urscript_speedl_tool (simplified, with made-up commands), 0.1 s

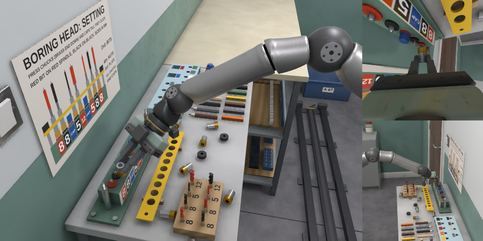R -159 575 599, -65 62 -43, 66 20 -72, 19. Base. Camera 1515, -1 59 81, 100 2 0

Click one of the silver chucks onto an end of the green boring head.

speedl(in_tool([-0.039, -0.023, 0.059, -0.10, -0.21, 0.57]), a=5)
rq_move(254)
set_base([0.000, 0.000, 0.00])
